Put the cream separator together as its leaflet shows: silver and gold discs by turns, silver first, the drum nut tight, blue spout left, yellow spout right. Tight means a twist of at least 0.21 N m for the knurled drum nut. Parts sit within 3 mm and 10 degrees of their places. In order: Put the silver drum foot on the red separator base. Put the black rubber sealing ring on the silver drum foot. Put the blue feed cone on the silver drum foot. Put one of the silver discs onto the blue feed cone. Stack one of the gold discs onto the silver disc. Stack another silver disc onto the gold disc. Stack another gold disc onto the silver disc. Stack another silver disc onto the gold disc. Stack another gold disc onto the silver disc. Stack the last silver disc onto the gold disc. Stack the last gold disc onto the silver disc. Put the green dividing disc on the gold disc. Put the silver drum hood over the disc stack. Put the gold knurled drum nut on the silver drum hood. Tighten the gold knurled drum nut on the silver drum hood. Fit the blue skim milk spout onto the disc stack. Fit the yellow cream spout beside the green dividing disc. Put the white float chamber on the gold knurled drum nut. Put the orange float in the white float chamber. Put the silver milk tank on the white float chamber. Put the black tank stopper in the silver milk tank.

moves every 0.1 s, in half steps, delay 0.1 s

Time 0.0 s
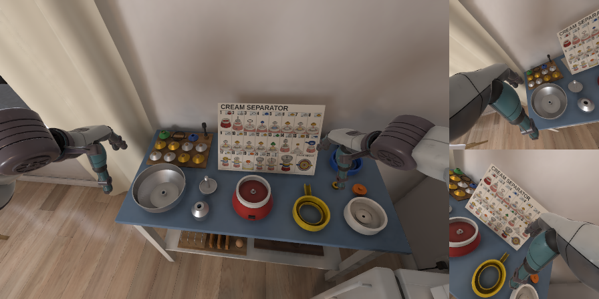C550 R569638348500600499492501600119t521486652i530630654m506630655e623547226 L413615338500600499507499400119t522514652i530370654m506370654e318602264

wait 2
L500502500
R500502500
Re502492504 Le498494496
hold
Re500486506 Le498490496
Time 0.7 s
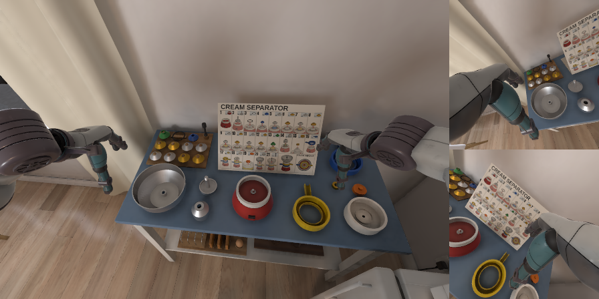C550 R569638348500600500492500600119t521486652i530630654m506630655e624545227 L413615338500600499507499400119t522514652i530370654m506370654e318601263

Re501484508 Le497490495
Re501482508 Le498486493
Re501484508 Le498488493
R500502500e502482510 L500502500e497486492
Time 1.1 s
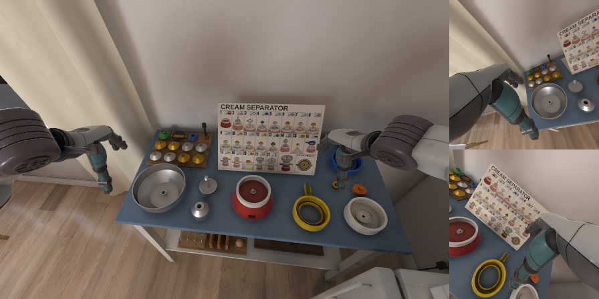C550 R569638348500600499492501600119t521486652i530630654m506630655e624542229 L413615338499600499507499400119t522514652i530370654m506370654e318598262

Re502480510 Le497484492
Re502480513 Le497484492
Re502480513 Le497484492
Re504480514 Le497480492
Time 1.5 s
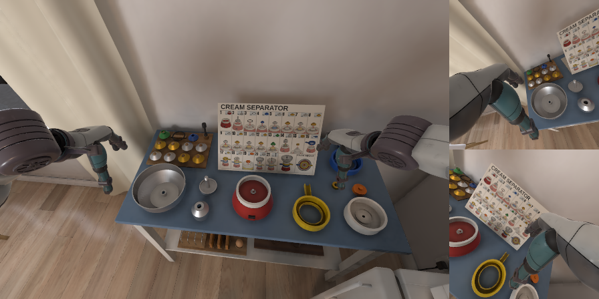C550 R569638348500600499492501600119t521486652i530630654m506630655e624538231 L413616338500600499507499400119t522514652i530370654m506370654e317595260

R500502500e505480515 Le497480492
Re505480515 Le498478490
Re507482514 L499502502e498478490
Re508482515 L499502502e498476490
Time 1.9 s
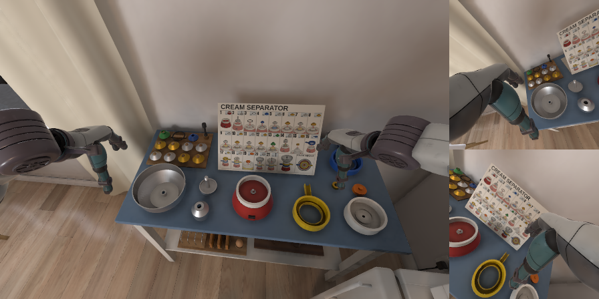C550 R569639348500600499492501600119t521486652i530630654m506630655e625533234 L413616338500600499507499400119t522514652i530370654m506370654e317590258

Re508482515 Le498474490
R500502500e510484516 Le498474490
Re512488516 Le498474490
Re512488516 Le498472490
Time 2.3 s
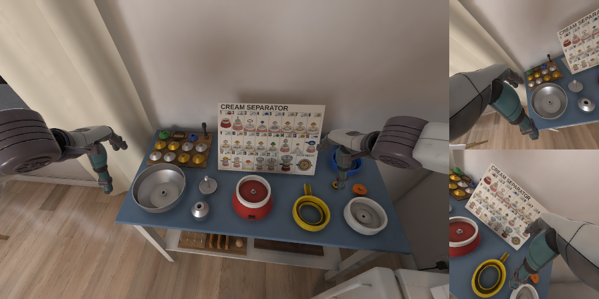C550 R569639348500600499492501600119t521486652i530630654m506630655e627530237 L413616338500600499507499400119t522514652i530370654m506370654e316584256

Re511490515 Le498472490
Re512492513 Le498472490
Re512492513 L500502500e499470492
Re512492513 Le501468490
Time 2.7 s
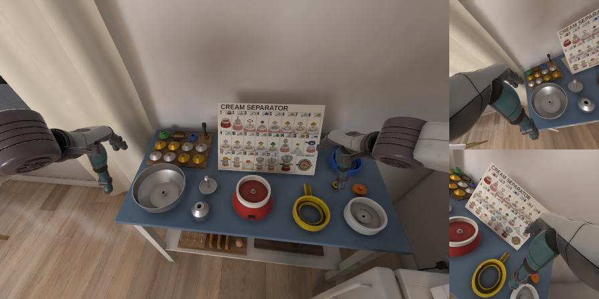C550 R569639348500600499492501600119t521486652i530630654m506630655e629528240 L413616338500600499507499400119t522514652i530370654m506370654e316580254

Re512492513 Le501470490
Re509492514 Le501470490
Re508492512 Le501470490
Re508492512 L499500502e502470491
